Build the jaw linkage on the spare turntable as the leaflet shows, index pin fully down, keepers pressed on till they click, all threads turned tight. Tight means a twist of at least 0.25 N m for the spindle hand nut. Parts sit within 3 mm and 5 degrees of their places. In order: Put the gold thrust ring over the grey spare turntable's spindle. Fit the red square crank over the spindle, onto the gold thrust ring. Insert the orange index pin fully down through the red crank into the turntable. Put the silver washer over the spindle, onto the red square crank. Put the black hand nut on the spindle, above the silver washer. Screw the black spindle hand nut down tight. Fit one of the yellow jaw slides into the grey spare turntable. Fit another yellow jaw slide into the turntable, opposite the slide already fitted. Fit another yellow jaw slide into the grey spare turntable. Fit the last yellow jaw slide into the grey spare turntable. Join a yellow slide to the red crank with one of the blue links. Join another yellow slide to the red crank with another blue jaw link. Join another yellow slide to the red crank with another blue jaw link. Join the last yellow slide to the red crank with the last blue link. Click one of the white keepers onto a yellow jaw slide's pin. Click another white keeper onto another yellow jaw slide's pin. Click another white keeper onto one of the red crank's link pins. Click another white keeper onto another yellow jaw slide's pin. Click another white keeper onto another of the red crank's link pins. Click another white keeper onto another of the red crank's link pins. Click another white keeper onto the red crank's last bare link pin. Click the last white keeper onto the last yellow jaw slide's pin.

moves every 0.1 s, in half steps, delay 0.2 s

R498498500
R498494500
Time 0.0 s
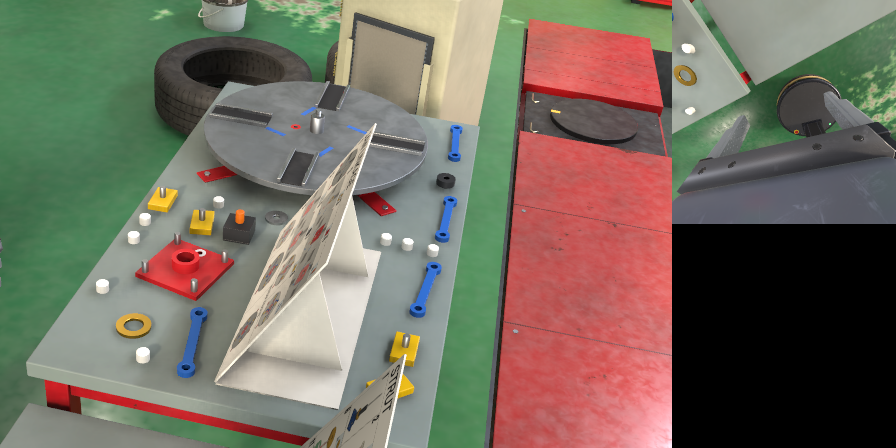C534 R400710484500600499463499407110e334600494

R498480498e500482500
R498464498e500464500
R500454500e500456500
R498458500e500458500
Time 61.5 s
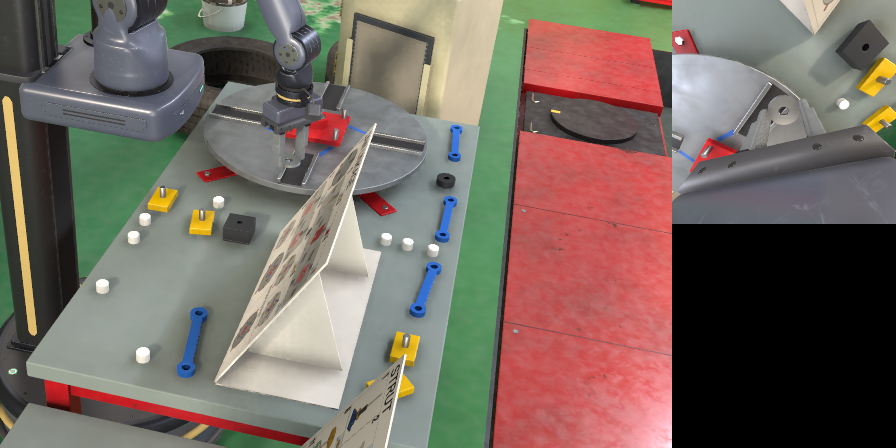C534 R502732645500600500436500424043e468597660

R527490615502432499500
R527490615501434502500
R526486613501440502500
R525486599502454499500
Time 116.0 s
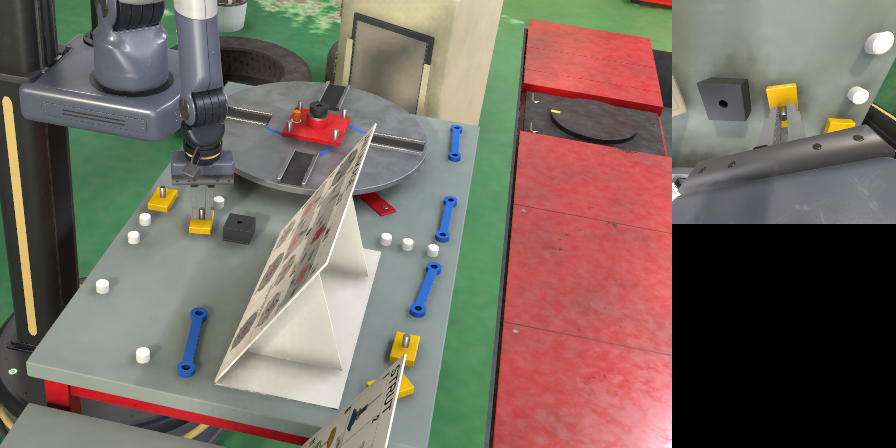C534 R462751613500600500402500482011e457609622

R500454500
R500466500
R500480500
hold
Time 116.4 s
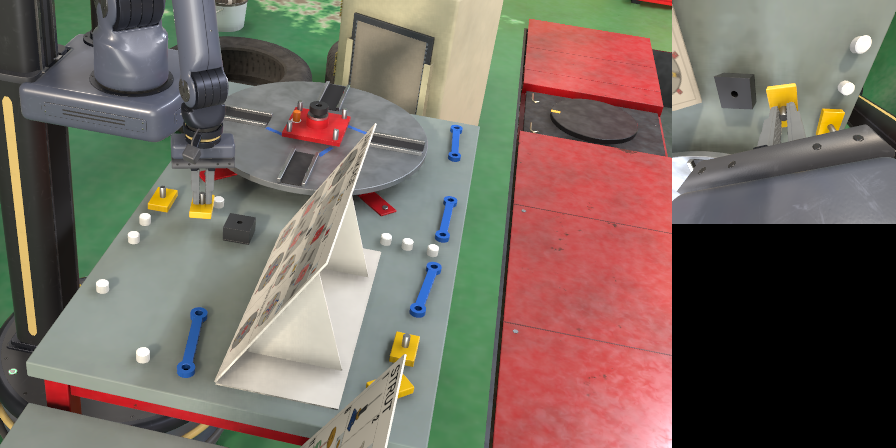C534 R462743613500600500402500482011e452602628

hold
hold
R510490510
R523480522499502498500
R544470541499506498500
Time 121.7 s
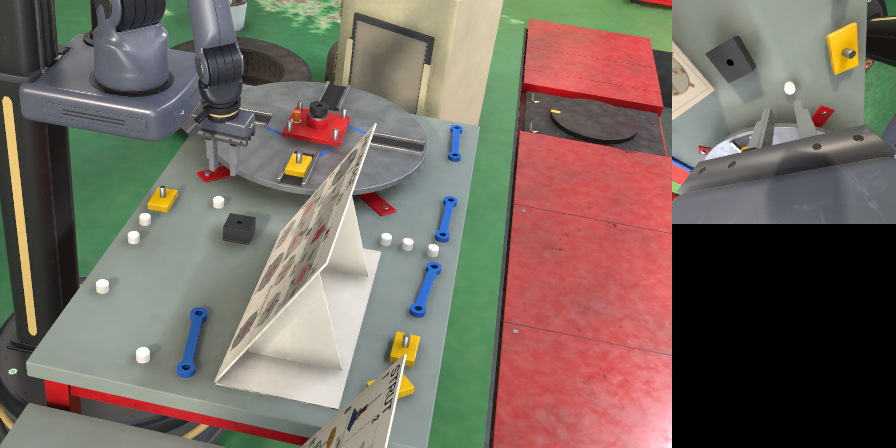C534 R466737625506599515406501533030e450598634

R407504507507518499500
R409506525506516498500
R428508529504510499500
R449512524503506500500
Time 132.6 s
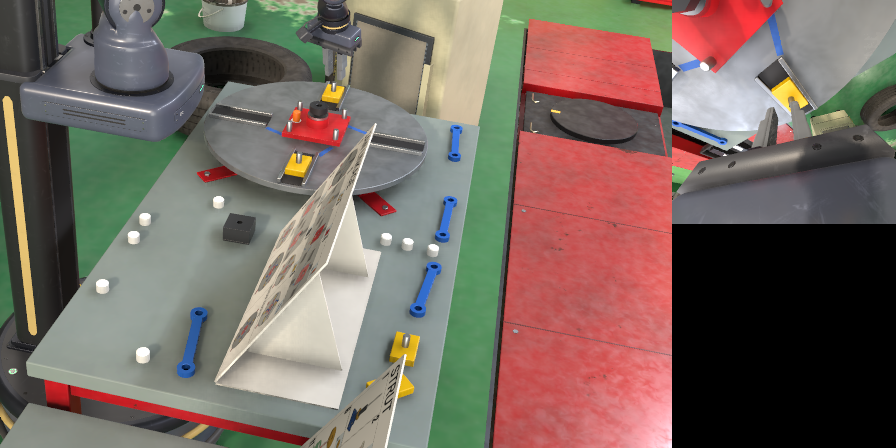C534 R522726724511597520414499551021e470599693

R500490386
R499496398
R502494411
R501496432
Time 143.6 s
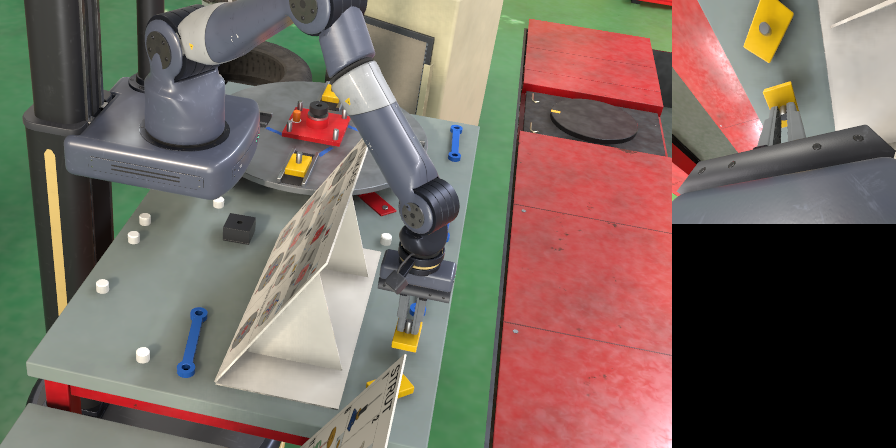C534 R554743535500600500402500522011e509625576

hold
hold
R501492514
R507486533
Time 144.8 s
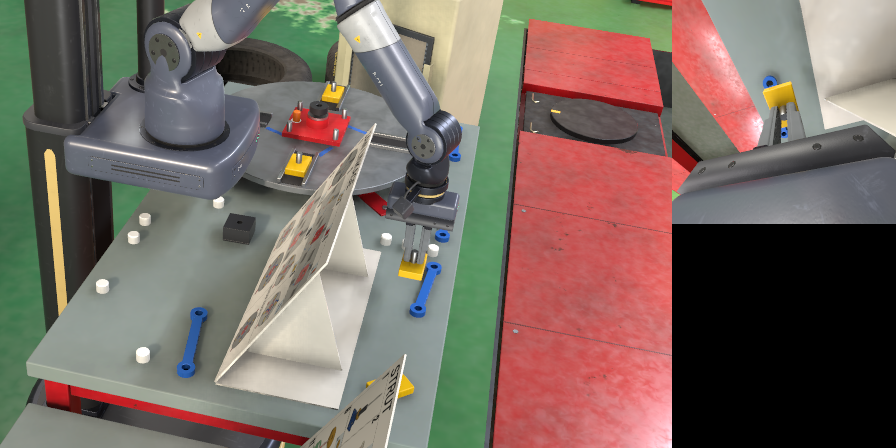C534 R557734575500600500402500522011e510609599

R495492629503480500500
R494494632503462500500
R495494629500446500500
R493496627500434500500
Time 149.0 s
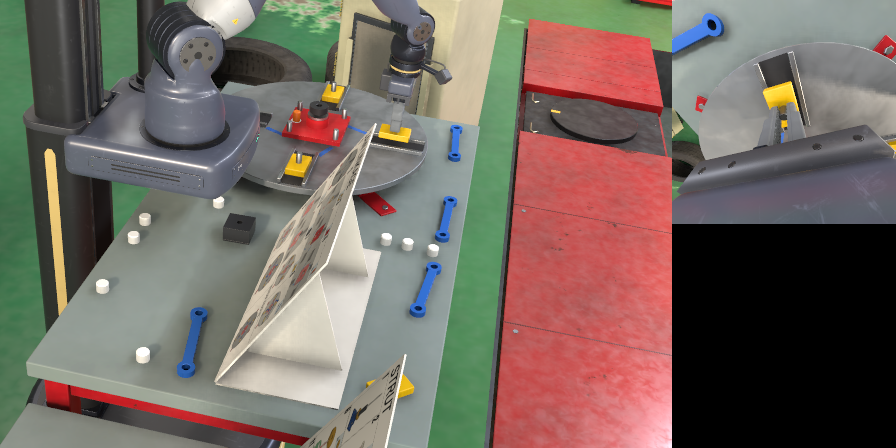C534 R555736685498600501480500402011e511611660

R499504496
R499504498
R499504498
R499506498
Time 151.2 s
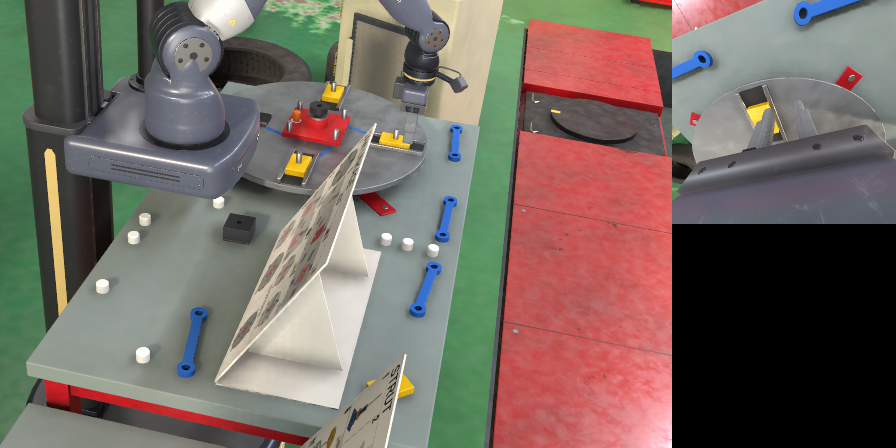C534 R563733664498600501481500402030e514609646

R522500376498490501500
R516500375498488501500
R511500375500488503500
R504500375500488503500
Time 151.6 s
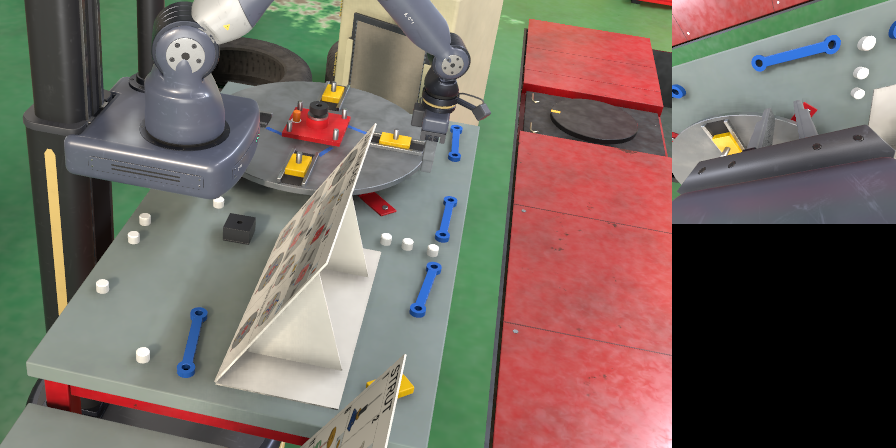C534 R569733635497600501489500401030e518610632

R496500376500486503500
R491500375500486503500
R486500376498486504500
R485500375497484503500
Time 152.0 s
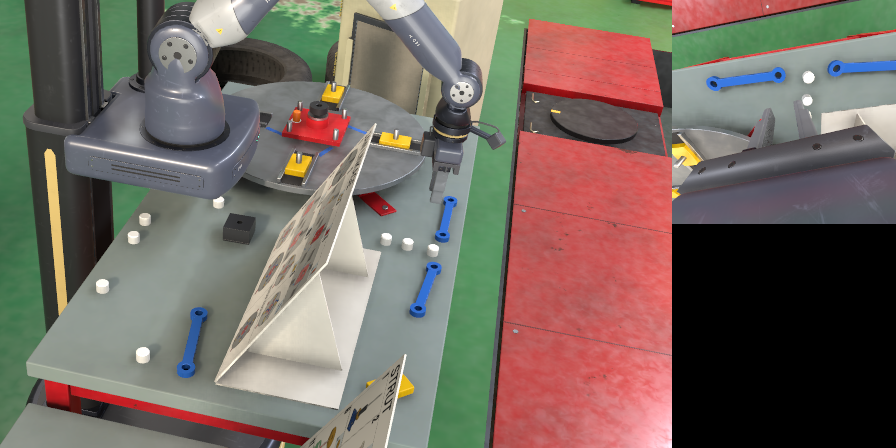C534 R569733611495600501498501400030e519611617

R481500376498484501500
R476500377500484503500
R475500378498484504500
R473500379498484504500
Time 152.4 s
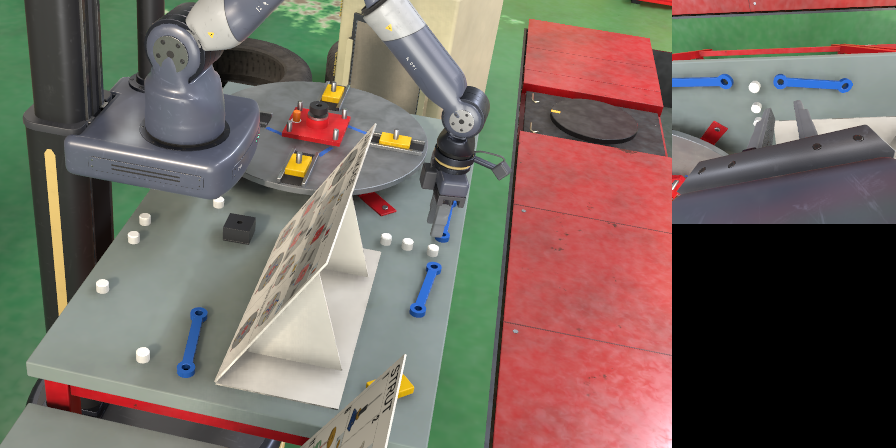C534 R566734584492600500509501400030e517614602

R471502376497486503500
R471502376497486503500
R470504379498486504500
R469506378498488504500
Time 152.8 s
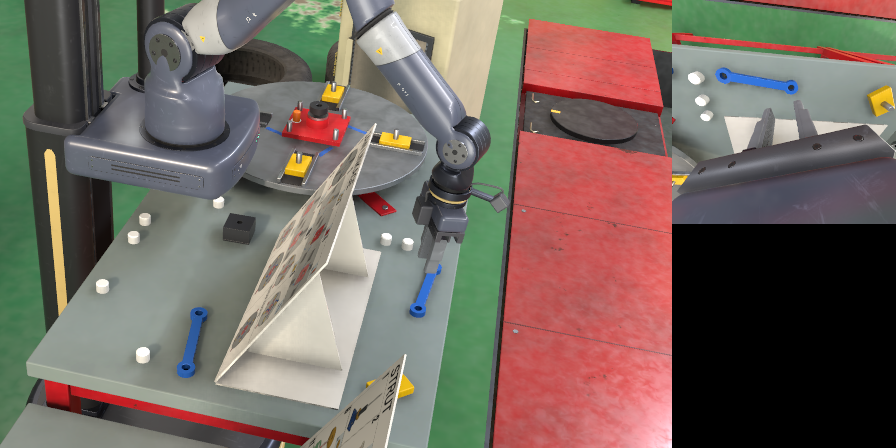C534 R560734558490599499520501402030e514619589

R470508379498488501500
R471508384498490501500
R472512388497492503500
R475516401498492501500
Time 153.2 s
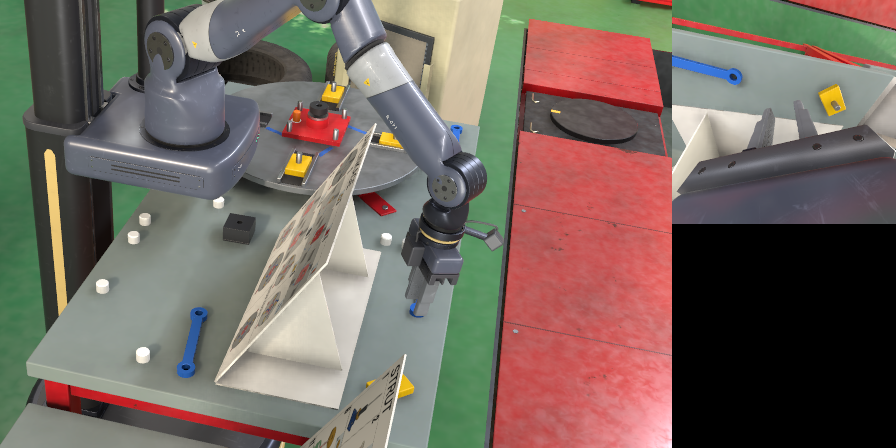C534 R554736531488599498530501405030e511628575

R480518426
R486518449497498500500
R493516472
R497512487
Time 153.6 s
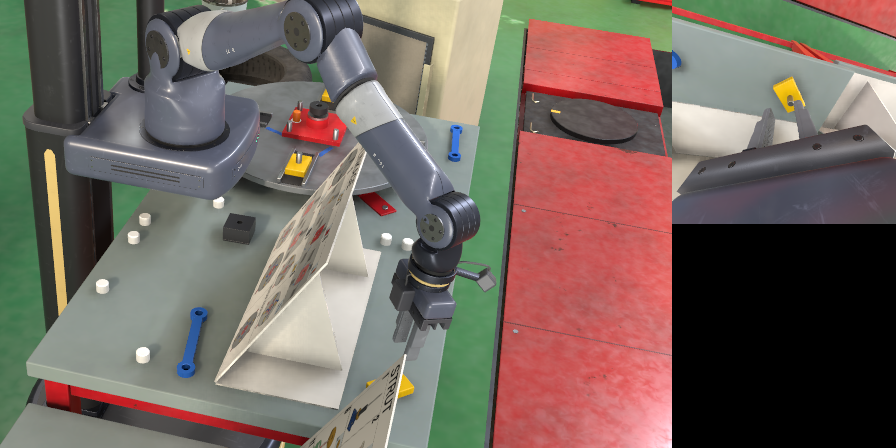C534 R549739512487599497534502406030e509638566

R499506496
R497502500
hold
hold
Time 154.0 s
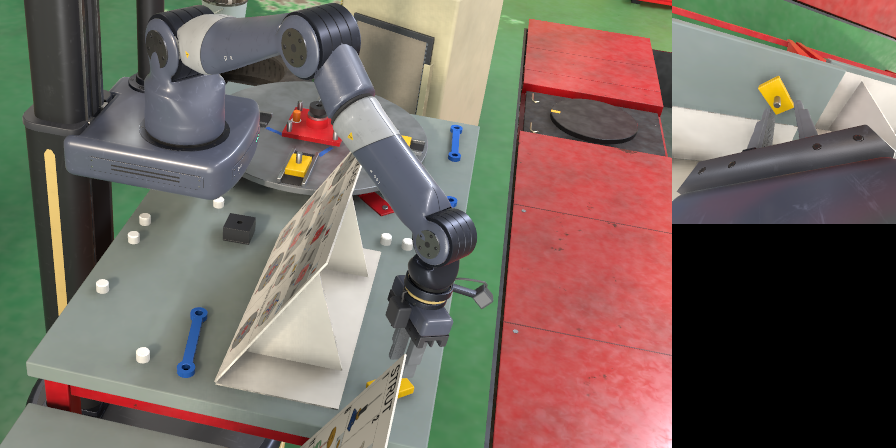C534 R549742509486599496534501406030e509640565

hold
hold
R500498503
R499498506
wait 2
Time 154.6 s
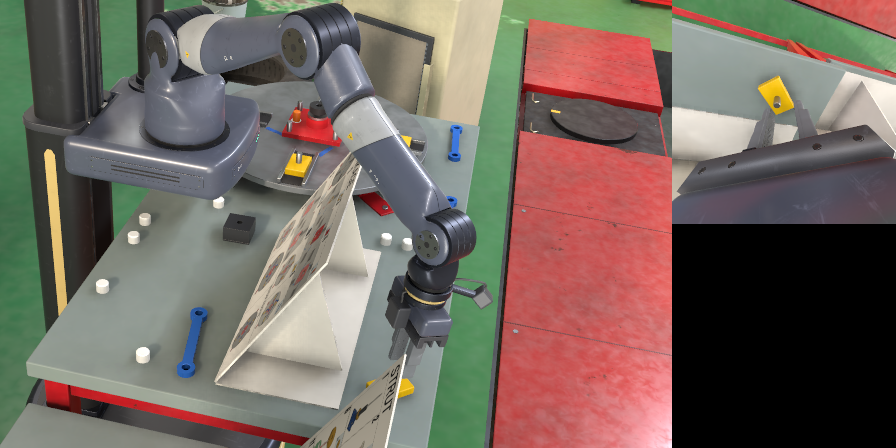C534 R549742509487599496534500406030e509640565

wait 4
R495510507
R490526513500502500500
R489538512
R491540508
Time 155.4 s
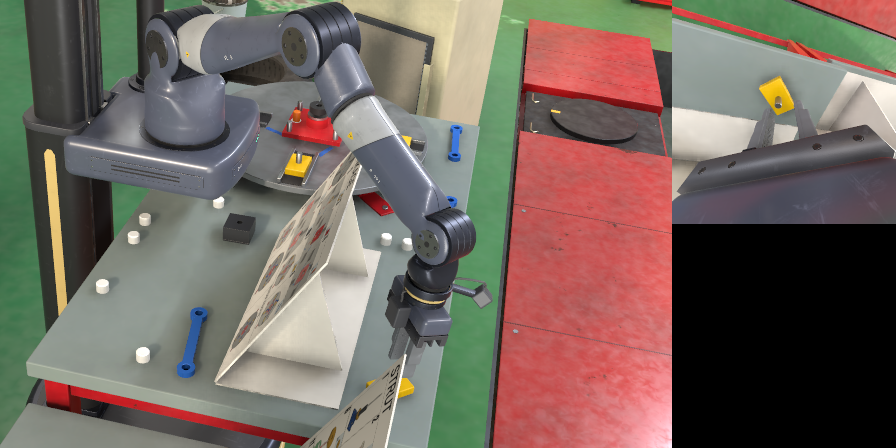C534 R548745511486599496533501406030e509640565

R493532504499500498500
R494522502
hold
hold
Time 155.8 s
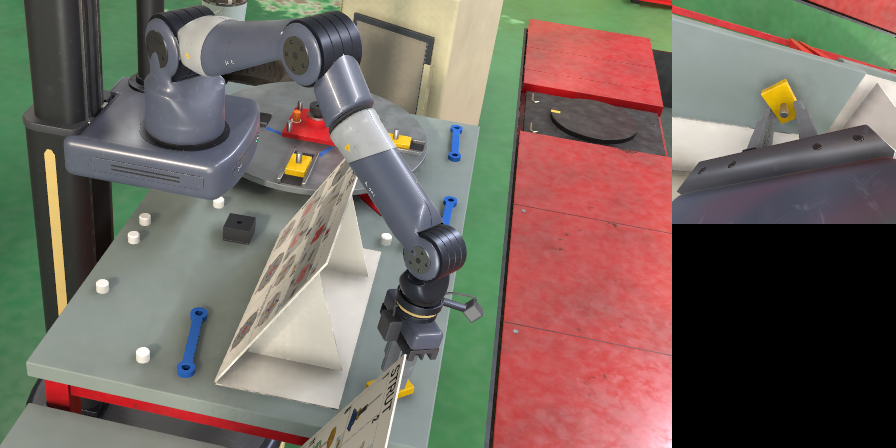C534 R547752511487599496533500406030e510643564

R498498501500500500470
hold
hold
hold
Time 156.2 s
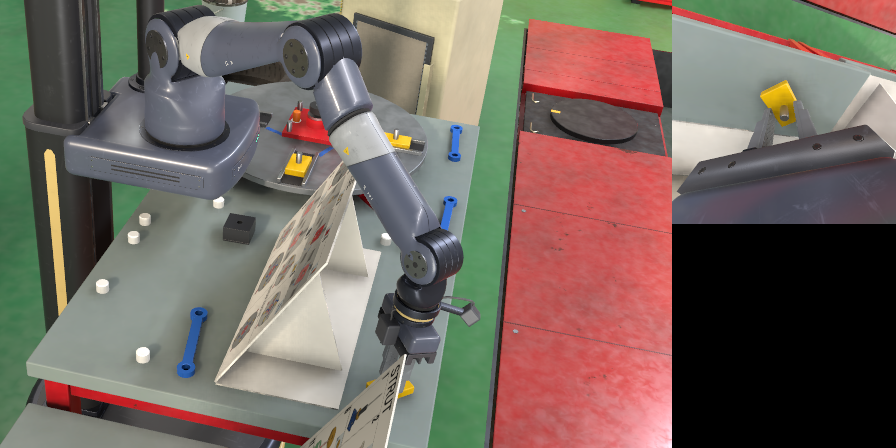C534 R546752511487599496533500406021e510644564

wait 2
R500496500
R501484502
R503468500
R504454502
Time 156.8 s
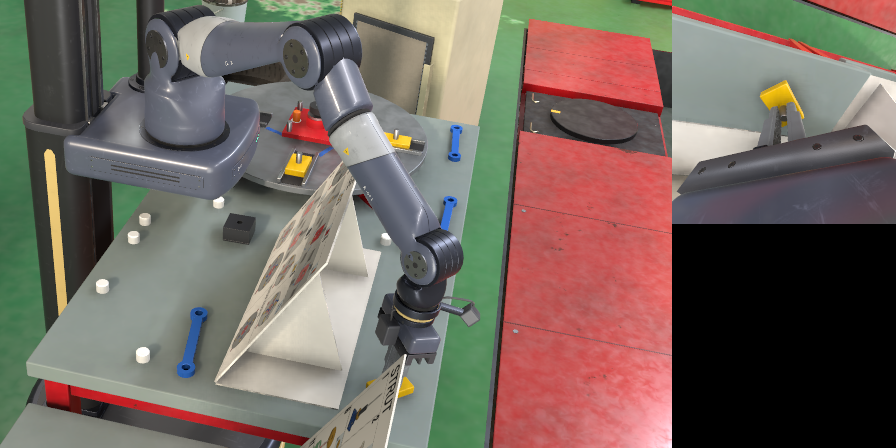C534 R547752511487599496533500406011e510643564

R505448503
R504458505
R503472503
hold
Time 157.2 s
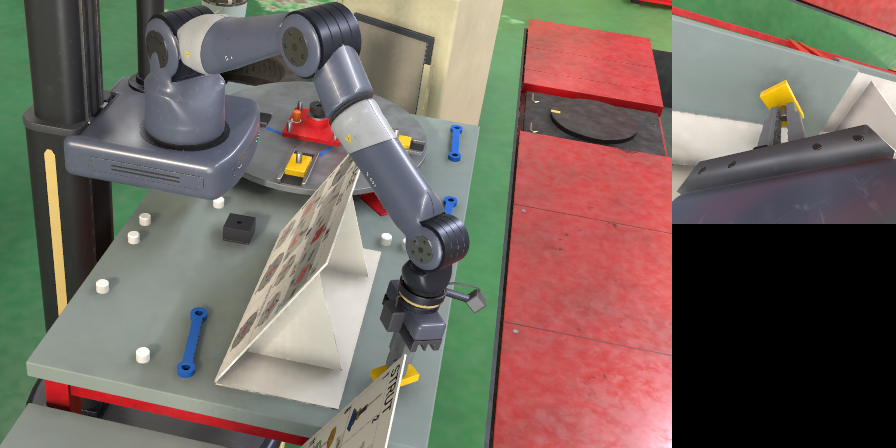C534 R548743512487599495533500406011e509638566

hold
hold
hold
R500492516
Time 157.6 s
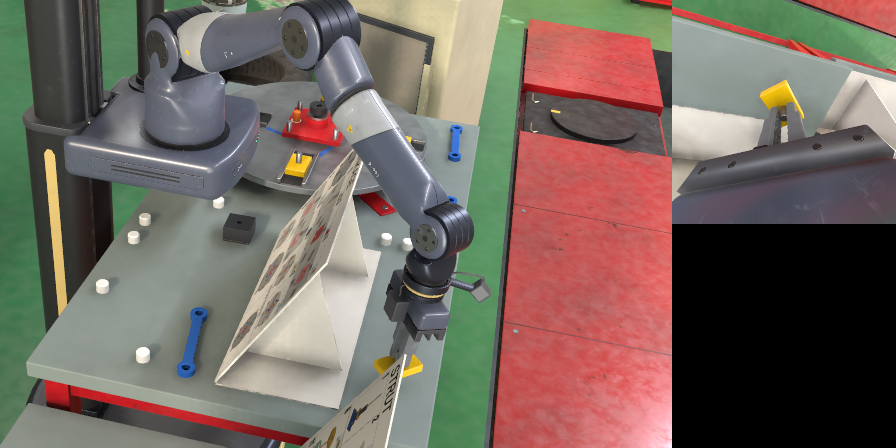C534 R548741512487599496533500406011e509637567

R505486535
R515476565
R524468592
R526462611
R524460617
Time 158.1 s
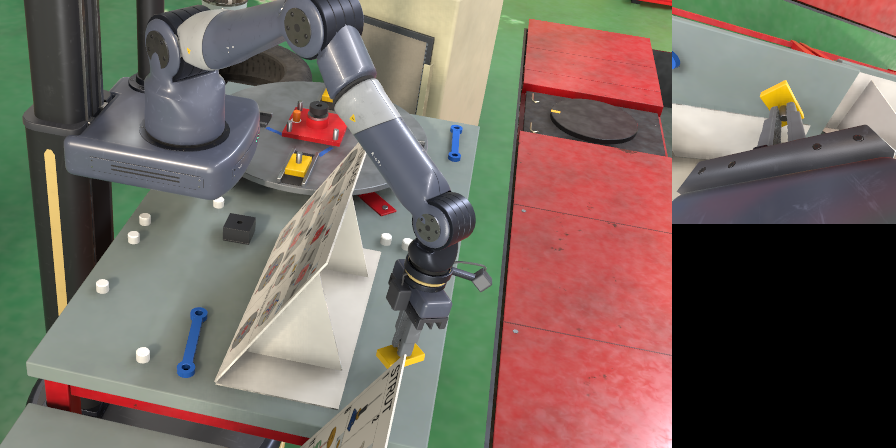C534 R551738522487599495533500406011e510629574

R521458623
R519458627
R513460626
R506462624503502500500
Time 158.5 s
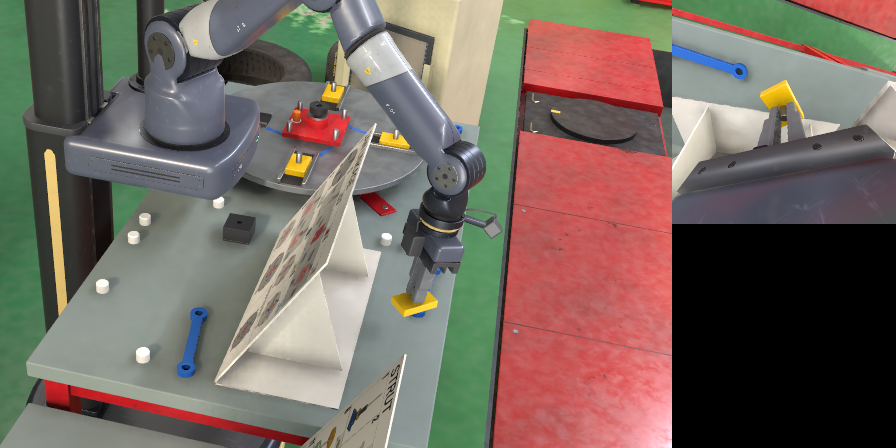C534 R556730547487599495533500406011e512616589

R499464625503508500500
R494468624501512502500
R485470626501516502500
R477472630501520502500
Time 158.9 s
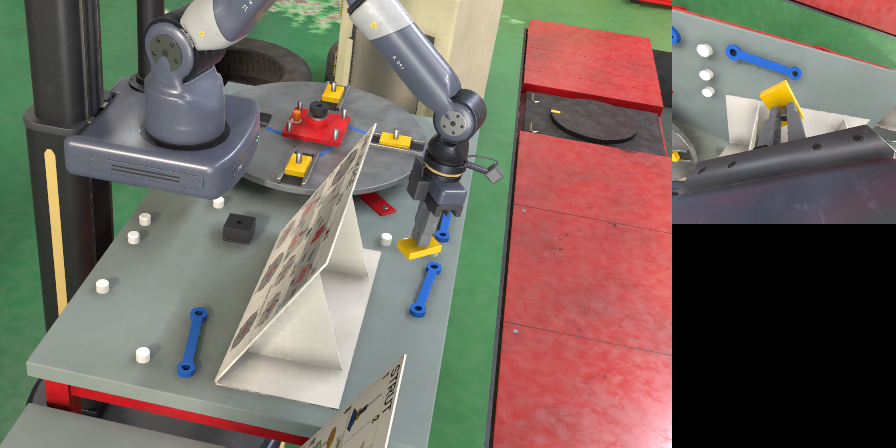C534 R557723574487599496530500405011e510606604

R469476626500522500500
R463480621500522500500
R454482621503524500500
R449486620503526500500
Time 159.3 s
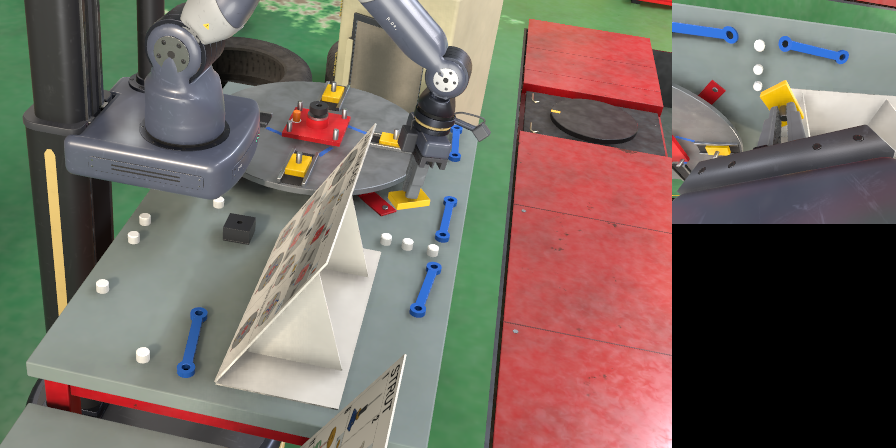C534 R552718602486599497516499401011e504598618

R443488620501528502500
R439492618501528502500
R436494615503526500500
R431498611503526500500
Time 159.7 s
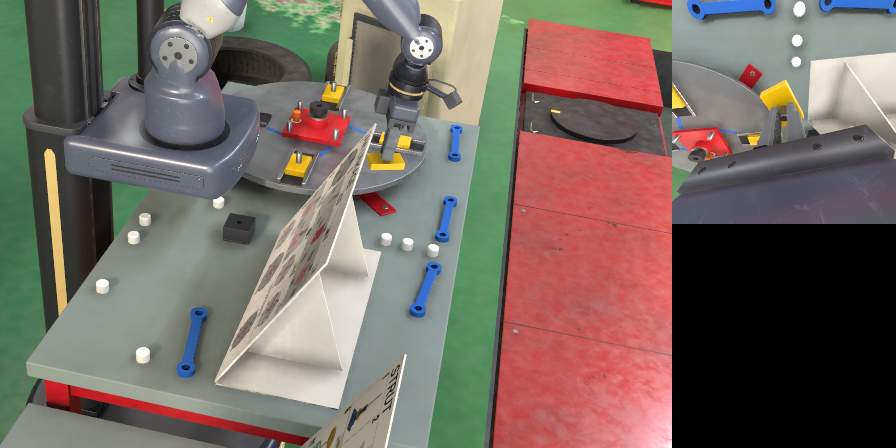C534 R541716627486599500497500400011e495593629

R427500609501526502500
R423502608501524502500
R420506605501522502500
R418510601503520500500
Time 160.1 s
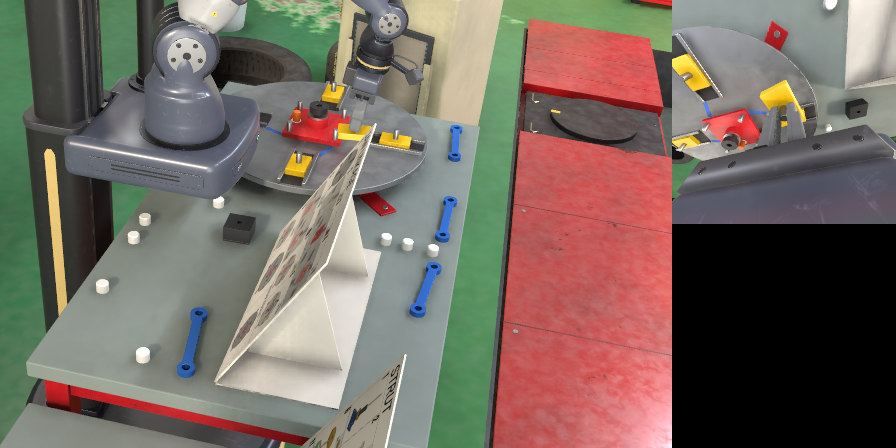C534 R527716651486599503478500402011e487589639

R414514597503516500500
R409516593501512502500
R406522588501508502500
R405526583
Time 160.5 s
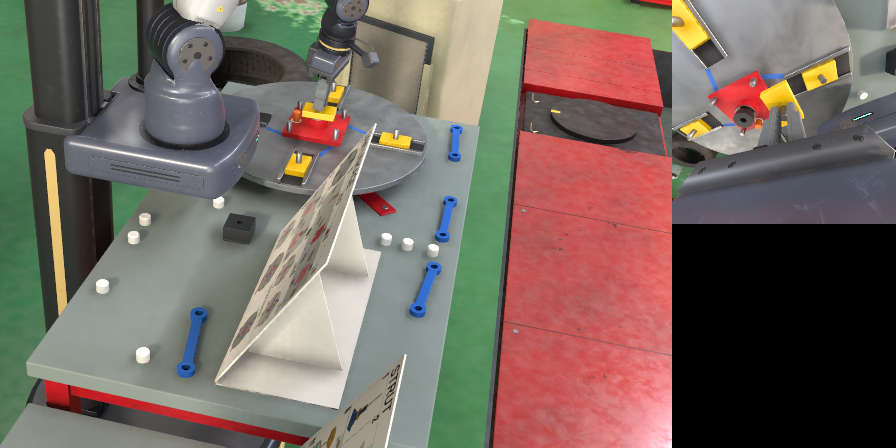C534 R509719673487599505465500406011e480589649

R403530577
R402534573
R410536561
R420534548
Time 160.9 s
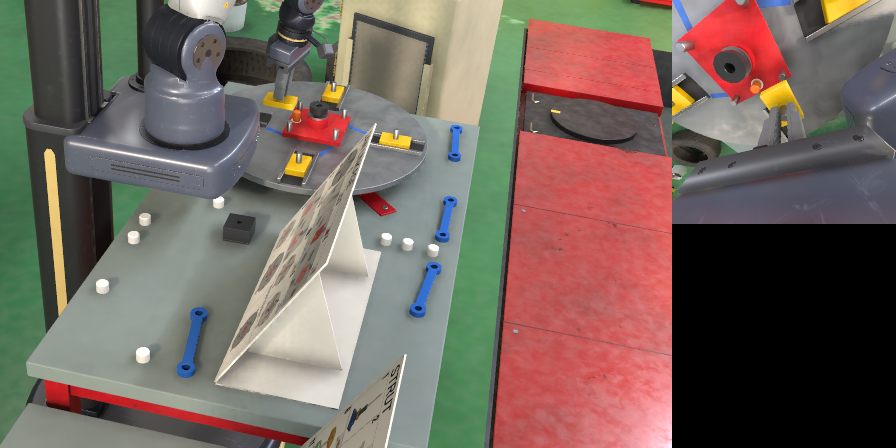C534 R488726691487599505463500407011e475591662

R441528533
R461522519
R482518510
R495514504
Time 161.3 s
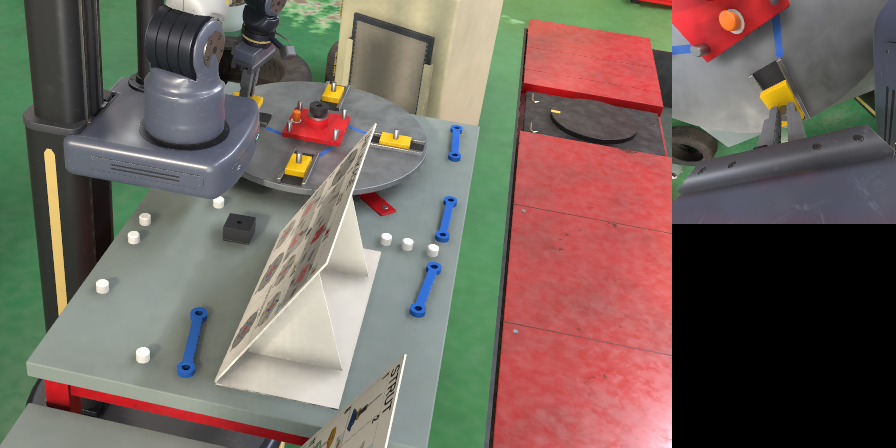C534 R473733700487599506463501407011e470595673

R500508500
hold
hold
R500498497
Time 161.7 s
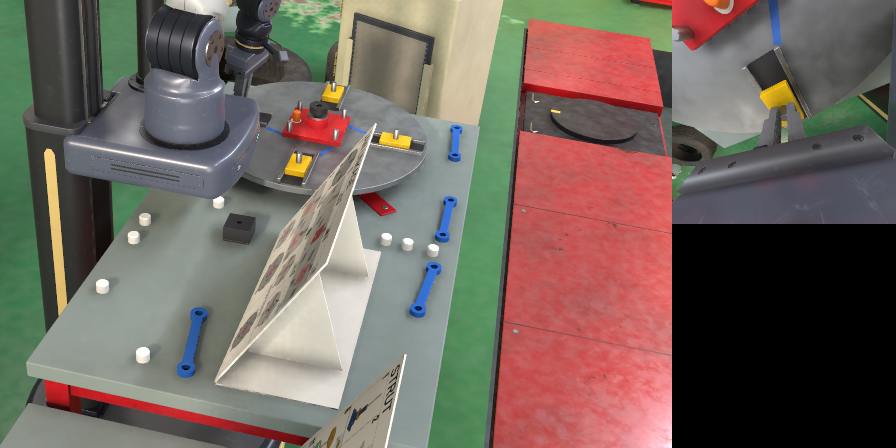C534 R472736701487599506463501407011e471597676

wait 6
R502498496
hold
hold
hold
hold
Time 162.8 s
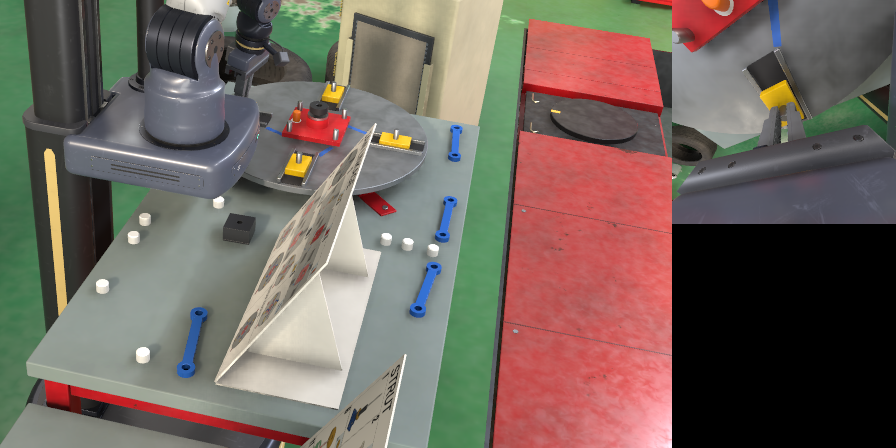C534 R472736701487599506463501407011e471597676

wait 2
R500500497
R500502497
R500504497501500502500
R502504499
R502504499
R499504498
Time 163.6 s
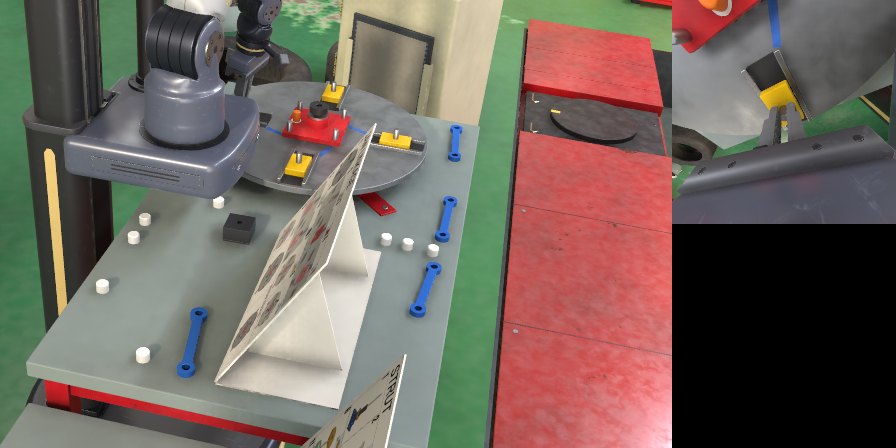C534 R472737701486599506463501407011e472598677

R499506498
R500508497
R500506497
R500502497
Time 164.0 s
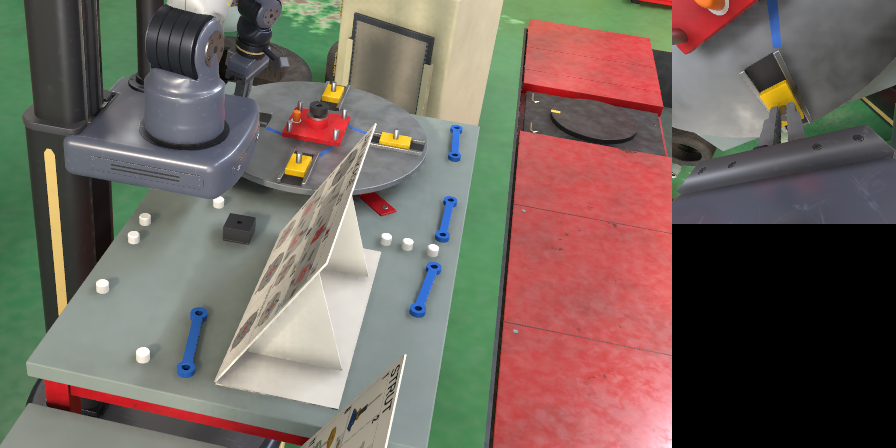C534 R472739701486599506463501407011e473599679

R500502497500500500510
hold
hold
hold
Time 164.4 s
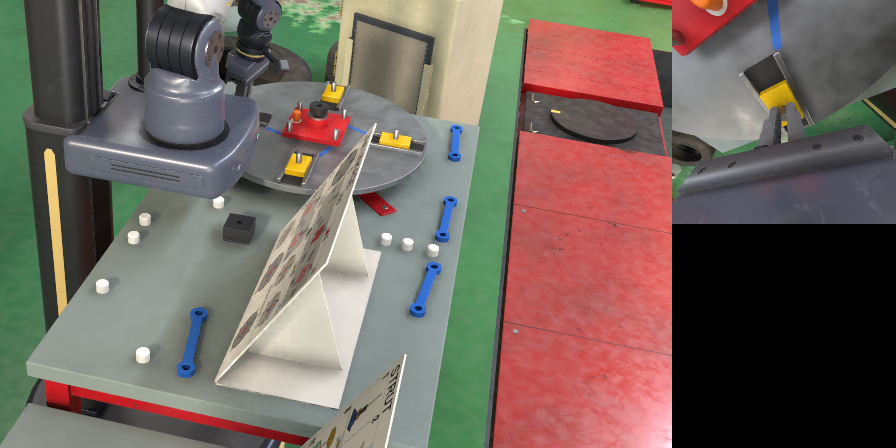C534 R472740701486599506463501407020e473600679

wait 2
R500486500
R500472500500500500511
R501448494
R507428486500502500500
